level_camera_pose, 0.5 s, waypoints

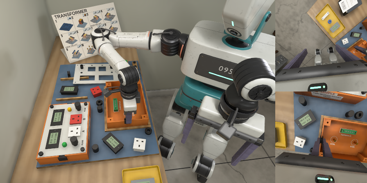R -15 693 498, 0 100 0, -14 0 99, 12. L 215 477 249, 0 100 0, -89 0 45, 128. Base. Camera 771, 3 72 70, 100 -4 0
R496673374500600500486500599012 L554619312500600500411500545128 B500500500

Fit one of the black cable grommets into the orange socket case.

R496680374500600500486500599000
